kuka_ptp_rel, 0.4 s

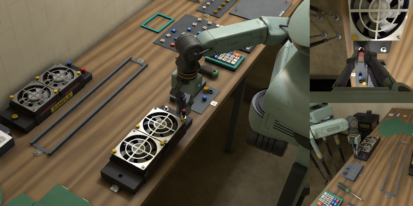R joints 81 107 -72 137 -65 90 -35, 528 -42 75, 0 0 -100, 100 6 0, 14. Torso joints 574. Base. Camera 20 813 1025, 43 -59 -68, -80 -60 1

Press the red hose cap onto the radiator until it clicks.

PTP_REL {A1 -0.26, A2 -0.61, A3 -1.84, A4 0.72, A5 -1.75, A6 -0.97, A7 0.43}
GRIP(7.1)
